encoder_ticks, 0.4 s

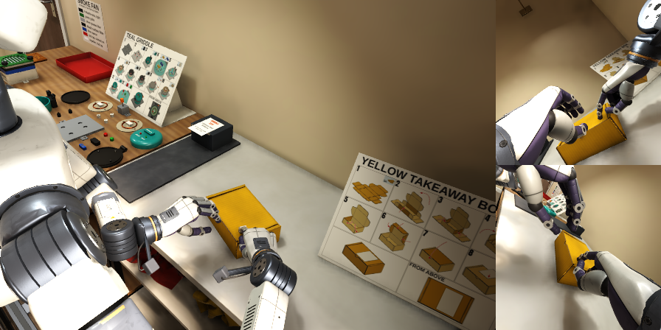R joints 19 54 -39 113 87 -35 -39, 473 -130 845, 19 37 -91, 42 80 42, 0, tips 33 78 94, 30 108 122, 5 40 64, -10 38 59, -22 38 55. L joints 26 13 -88 122 -60 -95 73, 407 -51 916, 77 -4 -64, -64 3 -77, 20, tips 15 -29 124, 21 -65 126, 4 -64 126, -13 -65 122, -28 -67 109. Torso joints 683. Base. Camera 72 -609 1575, 50 64 -59, 81 -58 6
2264,2660,1601,3332,3036,1649,1602,0,33,78,94,30,108,122,5,40,64,-10,38,59,-22,38,55,2348,2201,1048,3435,1363,970,2878,20,15,-29,124,21,-65,126,4,-64,126,-13,-65,122,-28,-67,109,683,0,0,2048

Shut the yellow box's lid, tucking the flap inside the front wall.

2264,2655,1595,3324,3028,1648,1600,0,33,78,94,29,107,123,5,40,64,-10,38,59,-22,37,55,2348,2201,1050,3436,1366,970,2877,20,15,-30,124,21,-64,125,4,-65,125,-13,-65,122,-28,-67,109,682,0,0,2048
